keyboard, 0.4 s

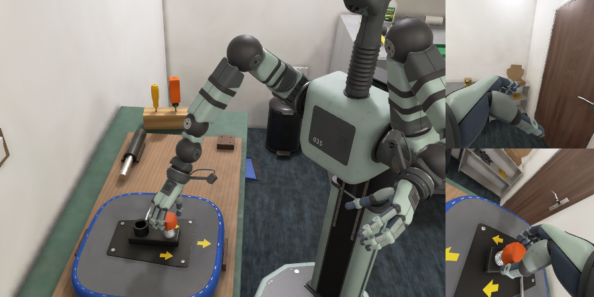R -131 831 833, -2 100 -1, -60 -2 -80, 59, tips 13 3 105, 18 75 105, 3 75 106, -11 75 102. L 243 523 530, -88 47 -7, 5 23 97, 81, tips 13 10 103, 18 -89 104, 3 -89 105, -11 -90 102. Base. Camera 992, 1 58 82, 100 -2 0

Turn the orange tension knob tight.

R> f1 w3 i1 q26 j1 x1 L> a1
